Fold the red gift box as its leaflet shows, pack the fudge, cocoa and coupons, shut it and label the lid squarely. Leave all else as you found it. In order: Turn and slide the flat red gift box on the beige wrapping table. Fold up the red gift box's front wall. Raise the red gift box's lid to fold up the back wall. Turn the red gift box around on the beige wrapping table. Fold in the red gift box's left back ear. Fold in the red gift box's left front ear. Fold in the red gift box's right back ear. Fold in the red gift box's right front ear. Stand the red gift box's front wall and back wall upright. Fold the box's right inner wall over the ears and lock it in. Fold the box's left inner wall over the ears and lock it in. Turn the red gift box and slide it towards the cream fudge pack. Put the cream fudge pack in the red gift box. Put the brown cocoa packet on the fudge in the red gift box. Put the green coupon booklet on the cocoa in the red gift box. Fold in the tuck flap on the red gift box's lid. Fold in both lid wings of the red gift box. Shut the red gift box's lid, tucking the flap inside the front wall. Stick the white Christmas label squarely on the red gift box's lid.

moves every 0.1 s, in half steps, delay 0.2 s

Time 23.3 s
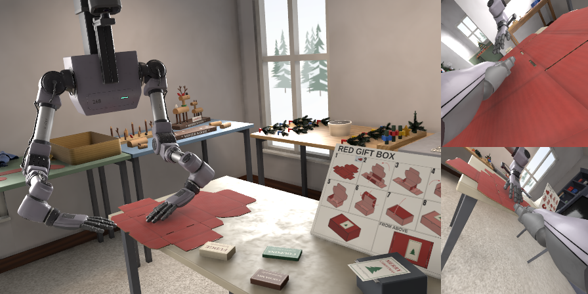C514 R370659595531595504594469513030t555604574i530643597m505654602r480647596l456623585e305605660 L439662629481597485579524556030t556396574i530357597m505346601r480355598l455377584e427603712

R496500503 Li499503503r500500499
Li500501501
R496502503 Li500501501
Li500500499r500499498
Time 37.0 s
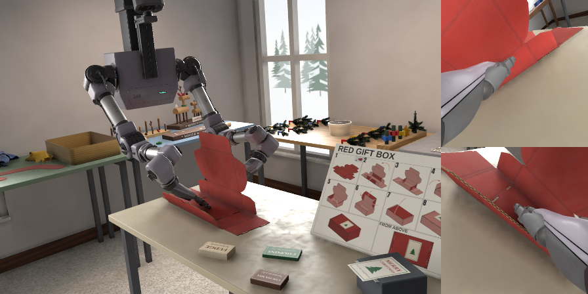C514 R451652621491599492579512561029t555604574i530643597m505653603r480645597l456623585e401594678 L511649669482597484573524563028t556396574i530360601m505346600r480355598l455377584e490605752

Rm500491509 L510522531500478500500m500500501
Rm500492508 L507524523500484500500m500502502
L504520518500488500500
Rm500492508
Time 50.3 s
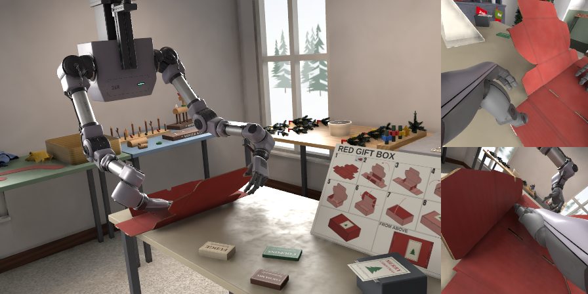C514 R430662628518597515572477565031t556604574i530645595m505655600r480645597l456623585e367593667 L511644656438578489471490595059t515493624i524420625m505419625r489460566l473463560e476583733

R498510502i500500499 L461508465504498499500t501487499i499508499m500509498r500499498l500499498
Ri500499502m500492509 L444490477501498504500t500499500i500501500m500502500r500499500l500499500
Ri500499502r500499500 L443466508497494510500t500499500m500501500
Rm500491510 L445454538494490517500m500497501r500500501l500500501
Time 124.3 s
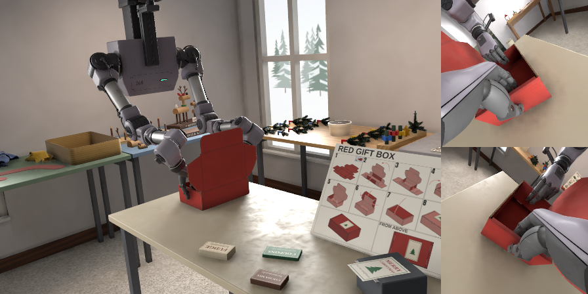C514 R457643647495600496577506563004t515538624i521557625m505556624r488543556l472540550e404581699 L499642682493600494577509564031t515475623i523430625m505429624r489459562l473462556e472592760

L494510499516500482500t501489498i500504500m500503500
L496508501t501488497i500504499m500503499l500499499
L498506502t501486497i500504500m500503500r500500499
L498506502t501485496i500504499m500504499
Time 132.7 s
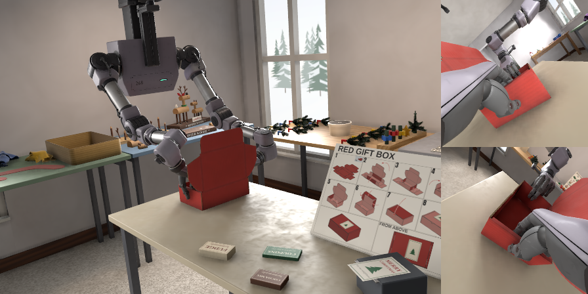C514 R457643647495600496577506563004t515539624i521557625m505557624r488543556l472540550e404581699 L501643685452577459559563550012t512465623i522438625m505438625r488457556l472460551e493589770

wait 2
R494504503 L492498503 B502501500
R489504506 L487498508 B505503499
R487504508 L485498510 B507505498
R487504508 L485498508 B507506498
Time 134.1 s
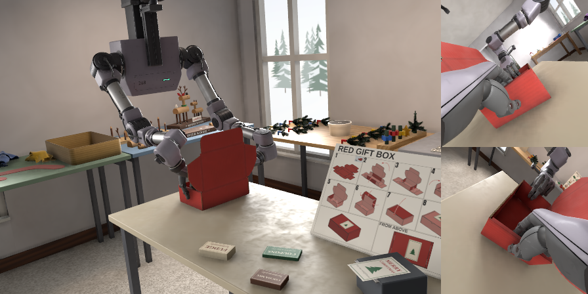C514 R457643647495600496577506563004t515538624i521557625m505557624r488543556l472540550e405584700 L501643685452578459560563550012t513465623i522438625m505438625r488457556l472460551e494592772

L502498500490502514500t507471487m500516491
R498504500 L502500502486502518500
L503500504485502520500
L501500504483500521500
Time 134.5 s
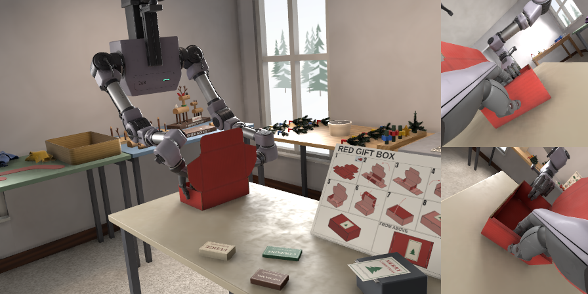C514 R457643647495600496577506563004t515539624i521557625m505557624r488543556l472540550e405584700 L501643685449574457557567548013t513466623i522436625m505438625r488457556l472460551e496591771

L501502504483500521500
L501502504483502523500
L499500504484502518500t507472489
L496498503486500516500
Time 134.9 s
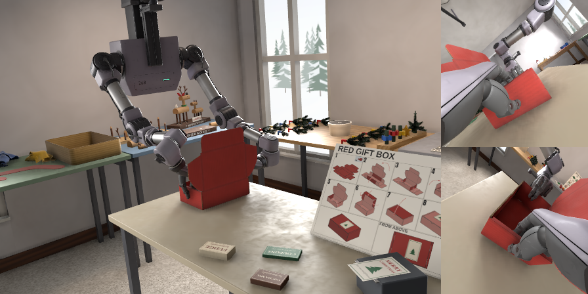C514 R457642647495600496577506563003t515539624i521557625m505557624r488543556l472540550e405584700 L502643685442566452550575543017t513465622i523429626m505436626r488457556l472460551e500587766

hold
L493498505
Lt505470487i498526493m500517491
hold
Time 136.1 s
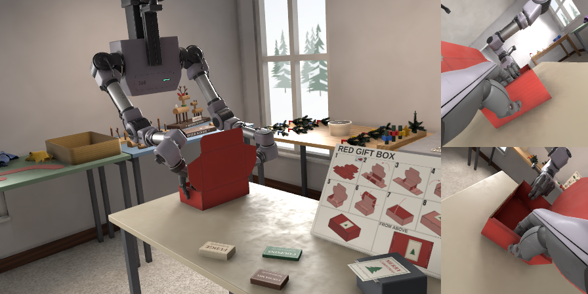C514 R457643647495600496577506563004t515539624i521557625m505557624r488543556l472540550e405584700 L501643685454581463562559552022t514468623i523427626m505434627r488457556l472460551e493592772

L494498497521500473500i500502500
L494498497523500473500i500503500
L493500495525498472500i500503500
L493502495525500472500
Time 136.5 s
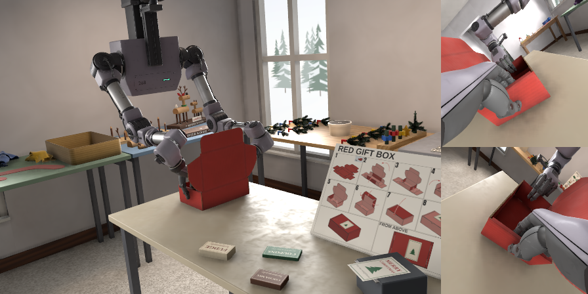C514 R457643647495600496577506563004t515539624i521557625m505557624r488543556l472540550e405584700 L501642684472593476572537559021t514467623i523429626m505434627r488457556l472460551e485594770

L494504497525500472500
L494504497525500472500i500501500
L492506497525500472500
L491512495524500470500
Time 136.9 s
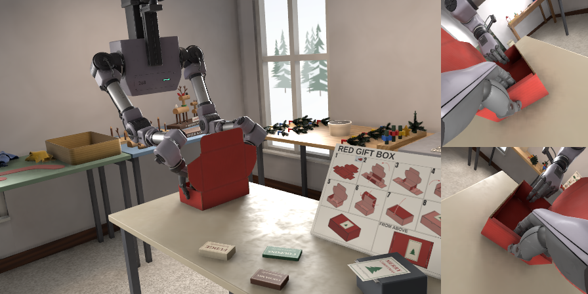C514 R457643647495600496577506563004t515539624i521557625m505557624r488543556l472540550e405584700 L500642684491599493576511564020t514467623i522431626m505433627r488457556l472460551e476594763

L493514495523500473500r500500501
L496510499516502482500
hold
L498506502t500498499
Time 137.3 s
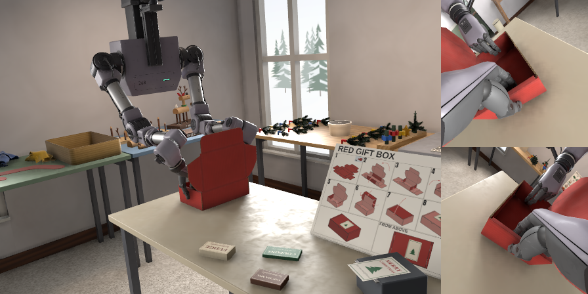C514 R457643647495600496577506563004t515539624i521557625m505557624r488543556l472540550e405584700 L500644683509599507576488564021t514469623i522432626m505433627r488457556l472460551e468592756

Lt500497499
Lt501504502i500503500m500505499r501503511l501502508
Lt501505502i499506500m500508499
Li499506500
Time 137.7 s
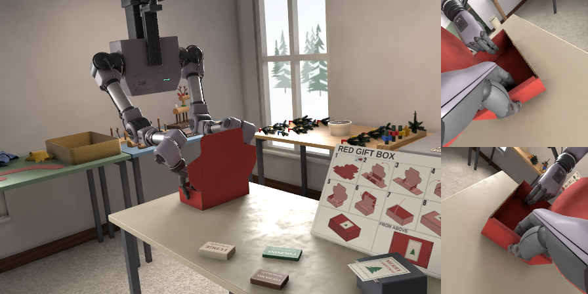C514 R457643647495600496577506563004t515539624i521557625m505557624r488543556l472540550e405584700 L500644683510599508576487563021t514469623i522432626m505435626r488458557l473461553e467592755

Li499507499m500506499r500500506
Lt500501500i499507499m500506499
Lm500501500
Ri499486495m500489495 Li500504500
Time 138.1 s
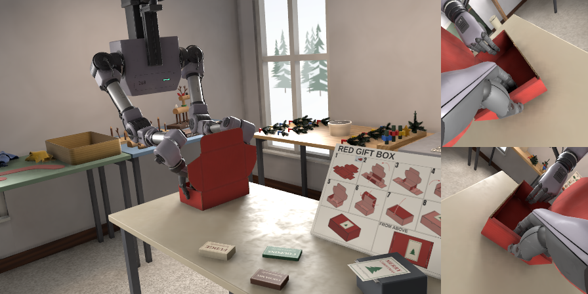C514 R457643647495600496577506563004t515539624i521557625m505557624r488543556l472540550e405584700 L500643683510599507576487564017t515473624i521441625m505442626r489460562l473462559e467592755

Li500504500
Lt501495499i500501500m500503499
Lt502484496i500505497m500508496r500500501l500500499
Lt503473491i499511495m500513494r500499499l500500497
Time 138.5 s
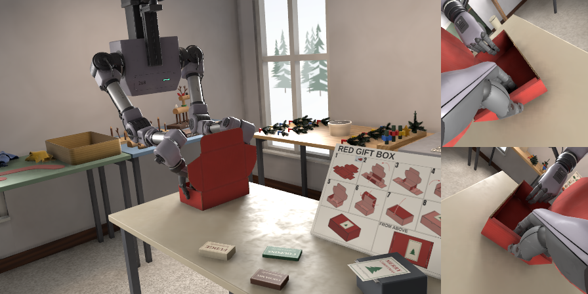C514 R457643647495600496577506563004t515539624i521557625m505557624r488543556l472540550e405584700 L500643683510599507576487563014t515473624i521444626m505442626r489460563l473462559e467592755

Lt504466486i499516493m500516491r500499498
Lr500499498l500500498
Lm500515492r500499498l500500498
Lr500499498l500500498
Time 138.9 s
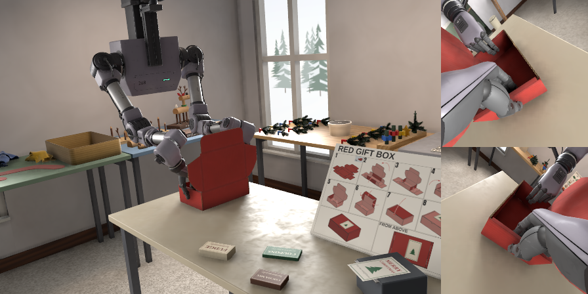C514 R457643647495600496577506563004t515539624i521557625m505557624r488543556l472540550e405584700 L500644683510599508576487563006t515469624i521447624m505447624r488457560l473462556e467592755

Lt505468486m500511494l500500498
hold
Lr500501499l500499498
hold
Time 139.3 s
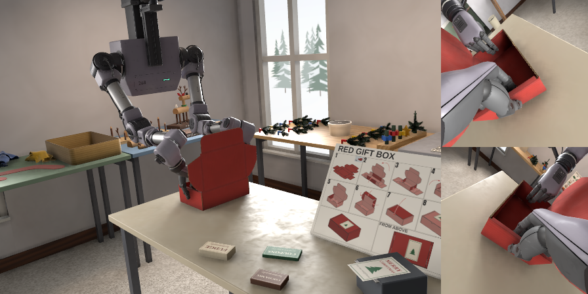C514 R457643647495600496577506563004t515539624i521557625m505557624r488543556l472540550e405584700 L500644683511599508577487563004t515467623i521449623m505448623r488455558l473462554e467592755

hold
Lr500501499l500499498
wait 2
L503502506490498514500
L505498509481498525500
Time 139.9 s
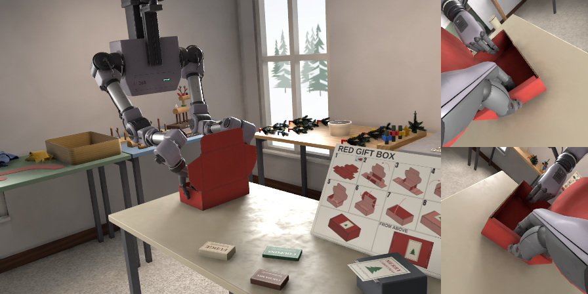C514 R457643647495600496577506563004t515539624i521557625m505557624r488543556l472540550e405584700 L500644683510599508576487563004t515467623i521448624m505448624r488456557l472460551e467592755

L508496511477500527500
L507494509477500527500
L507496507476498530500
L509498507476498532500
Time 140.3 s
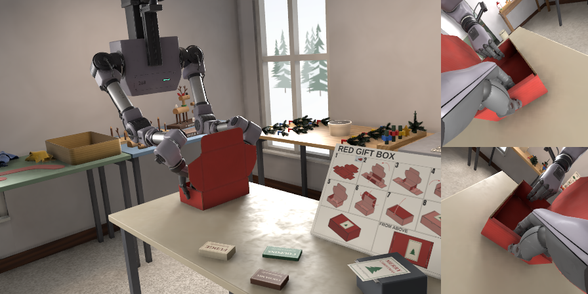C514 R457643647495600496577506563004t515539624i521557625m505557624r488543556l472540550e405584700 L500643684493600494577509563004t515467623i521448624m505448624r488456557l472460551e475594763

L509500507476498532500
L509502507478498529500
L507502505485498520500
hold
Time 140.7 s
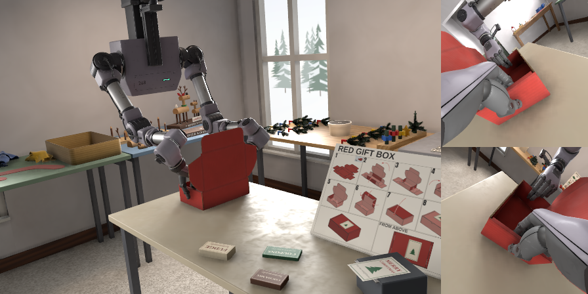C514 R457643647495600496577506563004t515539624i521558625m505557624r488543556l472540550e405584700 L501642684474594478573534559004t515467623i521447624m505447625r488455558l472460551e484595770

hold
Lt504473488i499511495m500512493l500499500
Rt506534481i499485494m500488495 L500502502t503479492i499508497m500509495
L500510502t502483494i500506498m500507496
L500520500504498501500t502486495i500505497m500506496
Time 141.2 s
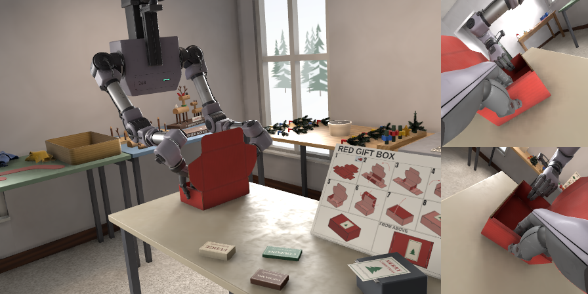C514 R457643647495600496577506563004t515539624i521558625m505558624r488543556l472540550e405584700 L501642684471592475572538558005t515466623i521447624m505447625r488455558l472460551e486595771

L498530498513498490500t501488496i500505497
L495536497520498481500t501490497i500504498m500505496r500501499
L492536499518498487500t501492498m500505497r500501499
Lt501493498i500504499r500501499
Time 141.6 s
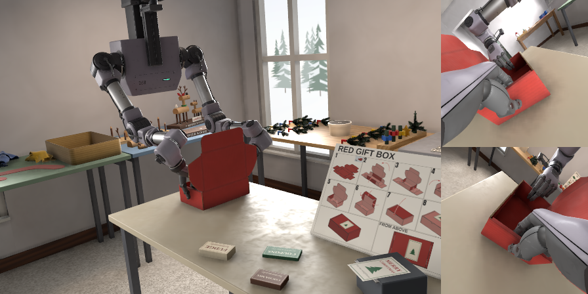C514 R457643647495600496577506563004t515539624i521557625m505557624r488543556l472540550e405583700 L501643684478595478574531560005t515466623i521445624m505446625r488455557l472459551e482595769

Li500503499
Lt500493499
L495534505509500505500t500490497i500504498m500505497r500501501
L493526507516500498500t501479492i499509496m500510494l500501501
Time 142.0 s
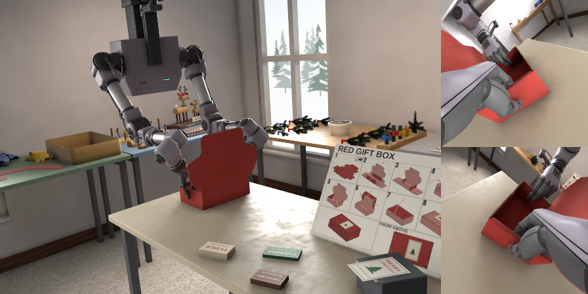C514 R457643647495600496577506563004t515539624i521557625m505557624r488543556l472540550e405584700 L501643683483597480575525561006t516467623i521446624m505446625r488456556l472459551e481595768

L493518505523498489500t503470487i499514494m500514492
L490508503524498485500t503471487m500515492
L490502503522500485500t503470487i499515494m500516492l500500499
L494500503517500492500t504470486r500500501
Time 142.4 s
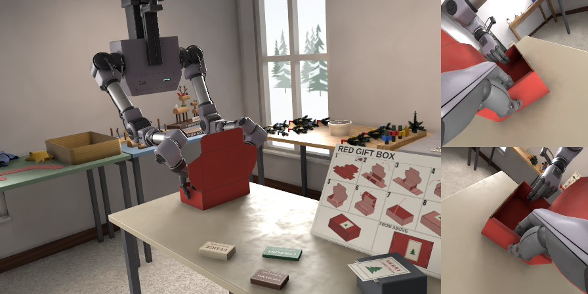C514 R457643647495600496577506563004t515539624i521558625m505557624r488543556l472540550e405584700 L501643683491599488576515563004t515465623i521446624m505446625r488457555l472460552e476595764

L498500502
Li499515493
hold
L500500502
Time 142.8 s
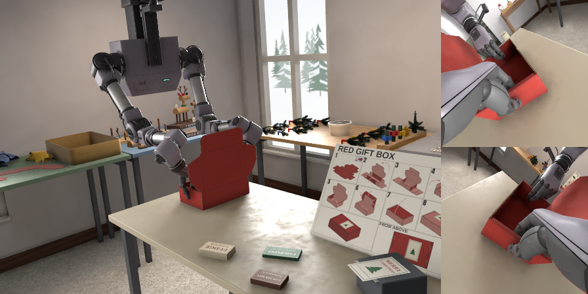C514 R457643647495600496577506563004t515539624i521557625m505557624r488543556l472540550e405584700 L501643684496600497577505564003t515465623i521447625m505446625r488457556l472460551e474594761

B501498502
B502493506
B503487511
B504482515
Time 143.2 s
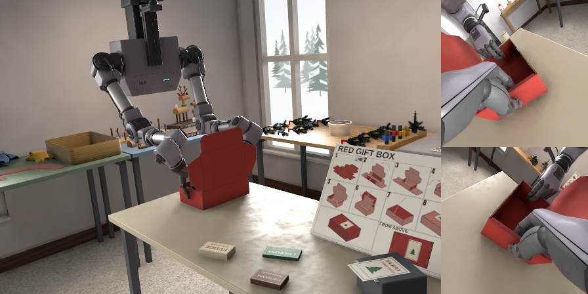C514 R457643647495600496577506564004t515539624i521558625m505557624r488543556l472540550e405584699 L501643684496600497576505564003t515465623i521447624m505447625r488457556l472460551e473594761

B506477520
B507473524
B508468528
B510464532
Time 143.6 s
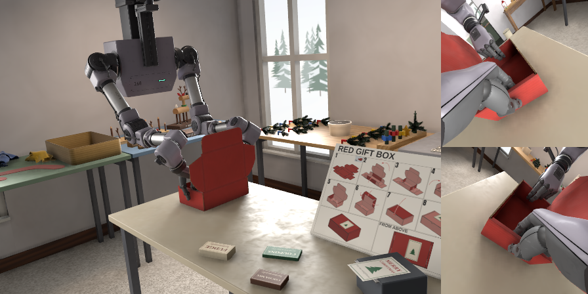C514 R457643643495600496573506568004t515539624i521558625m505558624r488543556l472540550e402584692 L499643683496600496573505569003t515465623i521447624m505447625r488457556l472460551e467594758

B511459536
B512455539
B514450543
B515448546
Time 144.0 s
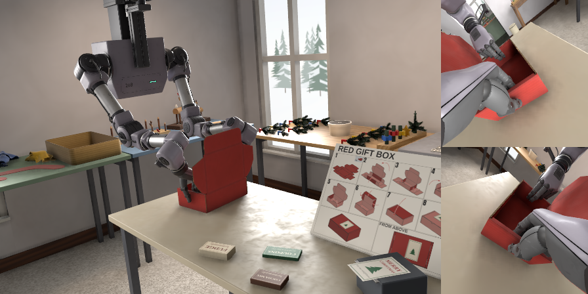C514 R459643636496600496566506575004t515539624i521558625m505558624r488543556l472540550e399584679 L496643680496600496565505576003t515465623i521447624m505447625r488457556l472460551e456594751

B516445549
B517442552
B517439554
B518435557
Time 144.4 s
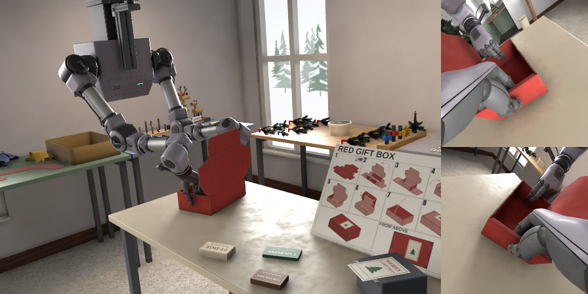C514 R462643626496600495554506584004t515539624i521558625m505558624r488543556l472540550e396584660 L492643675497600495553505584003t515465623i521447624m505447625r488457556l472460551e443594740

B519434558
B521432560
R499504496498500500500 B521430561
B521429563
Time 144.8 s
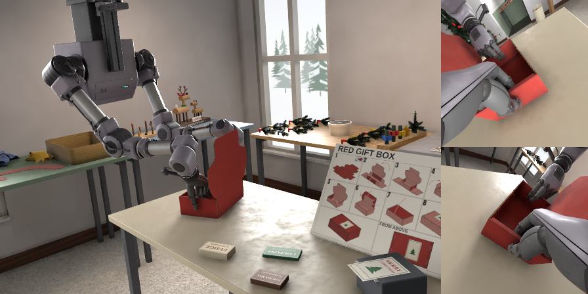C514 R467643615497600494539506592004t515539624i521558625m505558624r488543556l472540550e397584637 L488643668498600495538506592003t515465623i521447624m505447625r488457556l472460551e429594724

B521428564
B522428564
B522427564
B522427564
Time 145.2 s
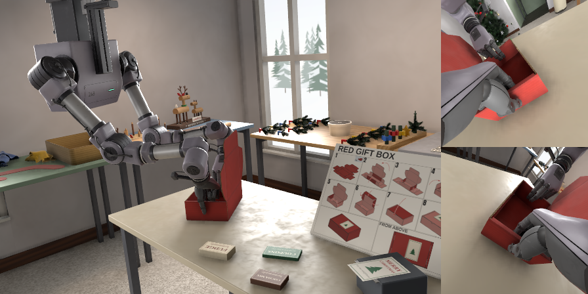C514 R475643604499600494521506598004t515539624i521558625m505557624r488543556l472540550e402584613 L486643660499600495520505598003t515465623i521447624m505447625r488457556l472460551e417594704

Ri499484493 B521428564
B521430563
B521429563
B520431560
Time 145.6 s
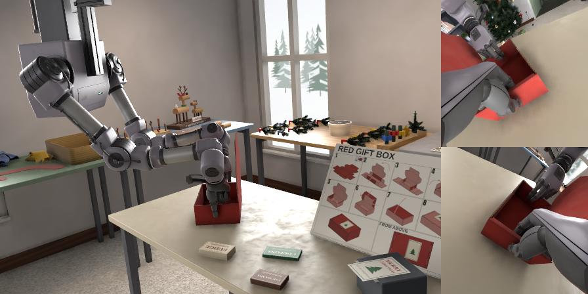C514 R485643595500600494502506600004t515539624i521557625m505557624r488543556l472540550e411584590 L485643653500600495501505600003t515465623i521447624m505447625r488457556l472460551e409594682

B520434558
Lt505469485m500515492 B519437556
B518439554
B517441552
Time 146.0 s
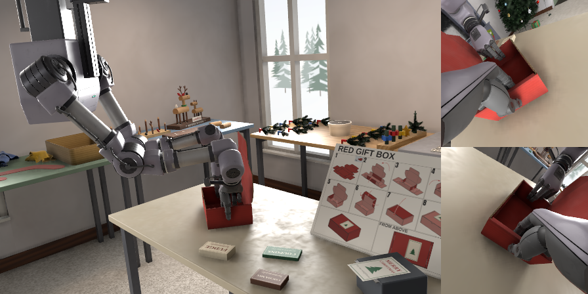C514 R496643588501600494484506599004t515539624i521557625m505557624r488543556l472540550e424584570 L486643645501600495483505598003t515465623i521447624m505447625r488457556l472460551e406594661

B516443550
B514448546
B513451543
B512455540
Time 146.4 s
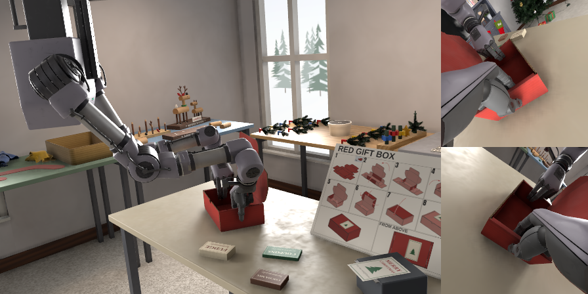C514 R504643584502600494471506596004t515539624i521557625m505557624r488543556l472540550e434584559 L487643639502600495471506595003t516465623i521447624m505447625r488457556l472460551e405594647

B511460535
B510464531
B509468528
B507473524
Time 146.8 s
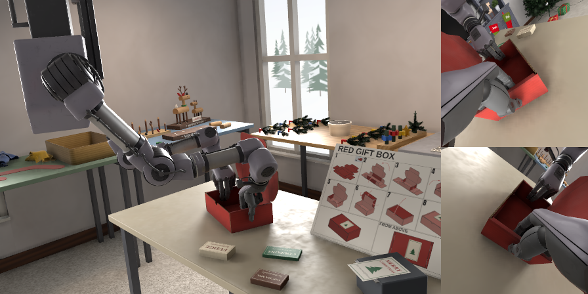C514 R513643583503600494460506591004t515539624i521557625m505557624r488543556l472540550e448584547 L489643634502600495459505591003t516465623i521447624m505447625r488457556l472460551e407594630

B505478520
B504483515
B503488510
B502493506
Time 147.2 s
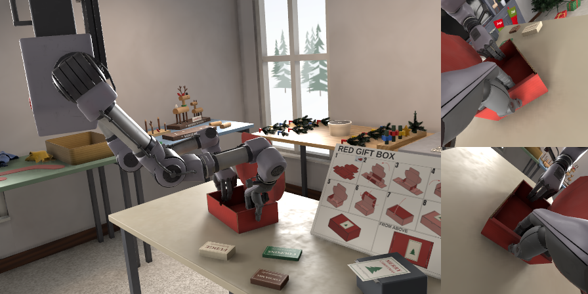C514 R517643582503600494454506589004t515539624i521557625m505557624r488543556l472540550e454584542 L490643632502600495453505588003t516465623i521447624m505447625r488457556l472460551e409594622

hold
hold
R498500502500500500500t505530485i499486495m500490496 Lt504473488i499513494m500513493
Rt502513495i500494498m500496498 Lt502488496i500505498m500506497
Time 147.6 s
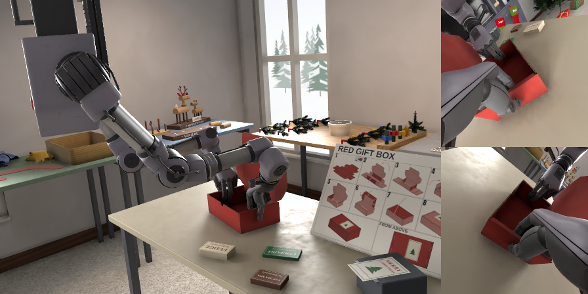C514 R518643582503600495453506588004t515539624i521557625m505557624r488543556l472540550e456584541 L490643632502600495453505588003t516465623i521447624m505447625r488457556l472460551e409594621

Rt500500499i500501500m500499500 Lt500501500i500499500m500499500
Rt500499500m500501500
Ri500501500 Li500499500
Ri500501500m500501500 Lt500500499m500499500
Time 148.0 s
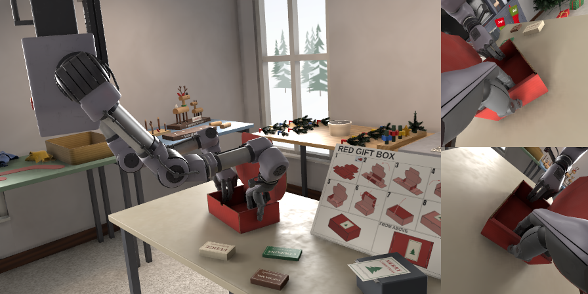C514 R518643582503600495453506588007t515536624i521559625m505558624r488543556l472540550e456584541 L490643632502600495452505588007t516467624i521445625m505445625r488457556l472460551e409594621

Rt500499500i500502500m500502500 Lt500502500i500498500m500498500
Rt500493500i501506500m500507500r500499502l500499502 Lt500505500i501492500m500492500r500501502l500501502
Rt500488500i501509500m500512500r500499505l501498505 Lt500509501i501488500m500488500r500501505l500501504
Rt500487500i501511500m500512500r500498506l501497505 Lt500510501i501487501m500487500r500502504l501502505
Rt500488500i501511500m500511501r500499506l500498505 Lt499511500i501488500m500488500r500504505l500501505
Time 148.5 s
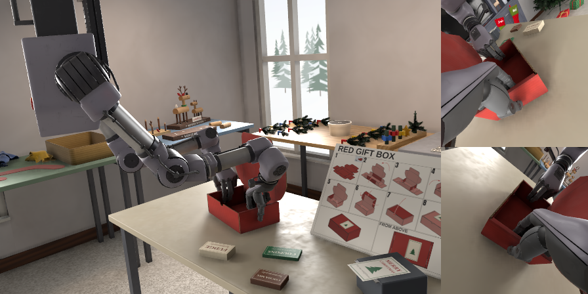C514 R518643582503600494453506588016t515532624i522563625m505564624r488542557l472540552e456584541 L490643632502600495452505588016t516471623i522440625m505440625r488458557l472461552e409594621

Rt500490500i501511500m500510501r500499506l500500504 Lt499509500i501490500m500490500r500502506l500501505
Rt500490500i501511500m500510500r500499505l500500503 Lt500505500m500494500r500501506
Rt500489500i501511500m500511500r500500504 Lt500501500r500500506
Rt500489500i501511500m500511500r500500505l500500501 Lr500499506
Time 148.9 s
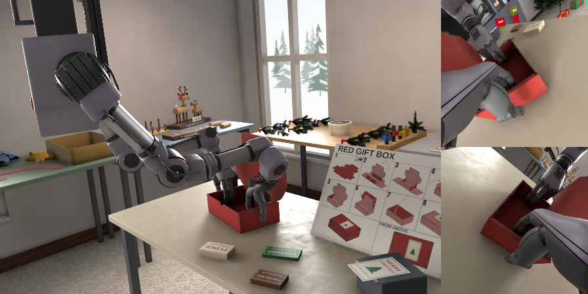C514 R518642582504600495453506588046t515518624i523578625m505579625r489540563l473538558e455584541 L490642632503600496452505588043t515483624i523425625m505424625r489461563l473463558e409594621

Rt500489500i501509500m500510500 Lr500499506
Rm500505500r500501505 Lr500498506
Ri500501500m500501500
Rm500499500 Lr500498505
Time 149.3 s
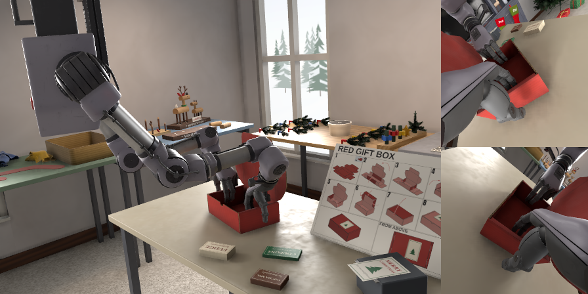C514 R518642582504600495453506588072t515504624i525591625m505592625r489539565l473538559e455584541 L490642632503600496452505588045t515483624i523423625m505423625r489461566l473463559e409594621

Lr500498504
R497504496 L497504496
R497470496 L497472496
R495426497 L498428498r500499503
R494412483500506500500r500500499 L498398512496498499500r500500498
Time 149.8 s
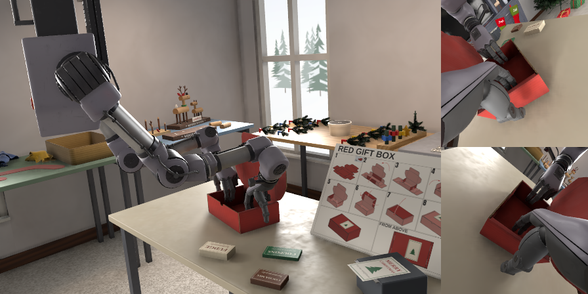C514 R518640582503600495453506588075t514502624i525591625m505592625r489540569l473538559e455584541 L490640632503600495452505588045t515483624i523423625m505423625r489459570l473463559e409594621

R489428461500514502500r500500497 L498394529493494493500r500501497
R476462431500524502500 L490402546488488489500r500501497
R467484408502532502500 L486406560484484488500r500501498
R464500398502534502500 L485410567482482486500
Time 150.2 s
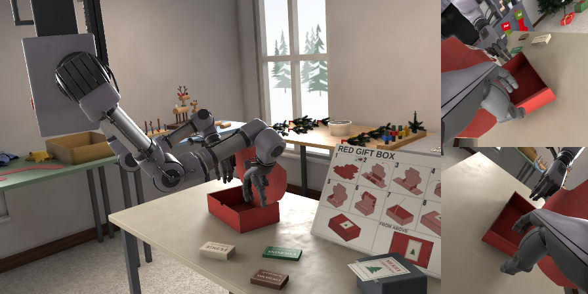C514 R515625574503600495462506592075t514502624i525591625m505592625r489541567l473538559e450589537 L490618637508599491448512585045t515483624i523423625m505423625r489460567l473463559e407594629

R465502394502536502500 L485410569480482485500
R467502393502536502500 L485408569480482485500
R465502394502536502500 L485408569480482485500
R463502394502536502500 L485408571479482483500
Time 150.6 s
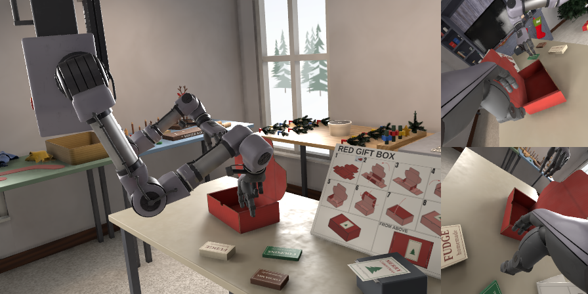C514 R508625552502600496487504599075t514502624i525591625m505592625r489540566l473538559e439597513 L487599651520596480440528575045t515483624i523423625m505423625r489460566l473463559e396589653

R463502392504536499500 L485408571481482482500
R465502392504534499500 L485408571481482482500
R466500396502534502500 L487412566479482483500
R468500399502534502500 L487414566480480485500
